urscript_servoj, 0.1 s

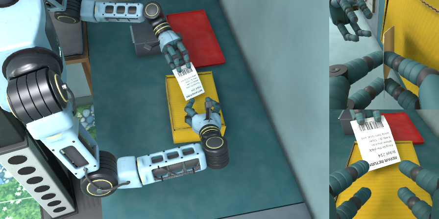R joints 8 17 7 87 83 -87 9, 482 -165 155, 20 90 -37, 98 -22 0, 32, tips 19 -24 131, 19 24 131, -19 24 131, -19 -24 131. L joints 17 23 -30 90 89 -58 -71, 485 -1 161, 16 -91 -37, -4 37 -93, 0, tips 18 4 131, 19 -6 131, -19 -5 131, -19 6 130. Torso joints 774. Base. Camera 186 -698 1022, 18 53 -83, 95 -33 -1
servoj([0.1353, 0.2962, 0.1143, 1.5258, 1.4567, -1.5254, 0.1492]) # right
rq_move(181) # right
set_thumb([0.019, -0.024, 0.131]) # right
set_index([0.019, 0.024, 0.131]) # right
set_middle([-0.019, 0.024, 0.131]) # right
set_ring([-0.019, -0.024, 0.131]) # right
servoj([0.3031, 0.3972, -0.5185, 1.5746, 1.5502, -1.0065, -1.2388]) # left
rq_move(255) # left
set_thumb([0.018, 0.004, 0.131]) # left
set_index([0.019, -0.006, 0.131]) # left
set_middle([-0.019, -0.005, 0.131]) # left
set_ring([-0.019, 0.006, 0.130]) # left
set_torso([0.774])
set_base([0.000, 0.000, 0.0000])

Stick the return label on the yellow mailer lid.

servoj([0.1357, 0.2964, 0.1147, 1.5242, 1.4581, -1.5267, 0.1481]) # right
rq_move(182) # right
set_middle([-0.019, 0.025, 0.131]) # right
servoj([0.5498, 0.2654, -0.5965, 1.2493, 1.6283, -1.2362, -1.3932]) # left
set_thumb([0.018, -0.011, 0.122]) # left
set_index([0.019, 0.017, 0.117]) # left
set_middle([-0.019, 0.017, 0.118]) # left
set_ring([-0.019, -0.015, 0.118]) # left
set_base([0.000, 0.000, -0.0001])
